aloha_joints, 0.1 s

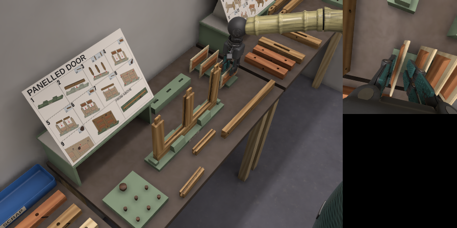R joints 121 58 46 88 -74 -73 -64, 791 -512 93, 3 -1 -100, 100 -6 3, 29. Torso joints 561. Camera 285 661 1187, 38 -54 -75, -81 -58 0
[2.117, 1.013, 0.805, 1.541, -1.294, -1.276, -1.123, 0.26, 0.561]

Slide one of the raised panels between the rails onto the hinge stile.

[2.117, 1.013, 0.805, 1.541, -1.294, -1.276, -1.123, 0.02, 0.561]
